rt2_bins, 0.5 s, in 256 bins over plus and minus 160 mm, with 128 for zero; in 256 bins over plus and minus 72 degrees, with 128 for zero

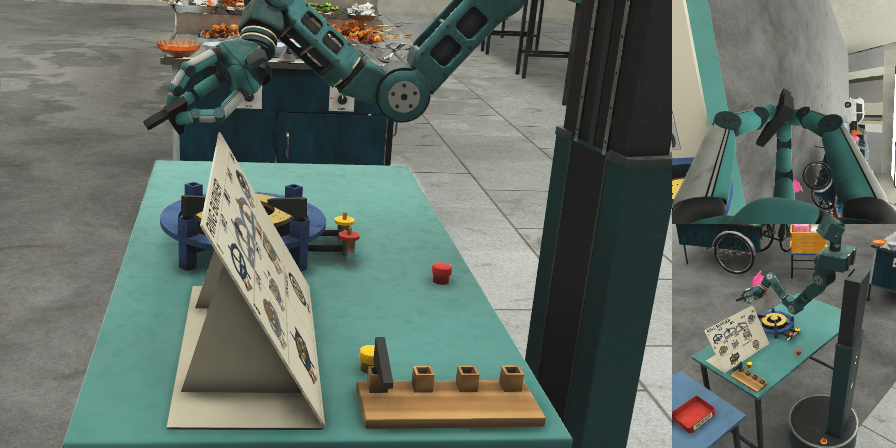R 661 -8 307, 85 21 -48, 49 -67 57, 6, tips 0 -19 153, 7 4 150, -7 4 149. Base. Camera 848 1333 614, -30 -89 -34, -95 30 5

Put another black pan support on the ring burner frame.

0 123 58 97 148 169 84 255 128 128 128 128 128 128 128 128 128 128 128 128
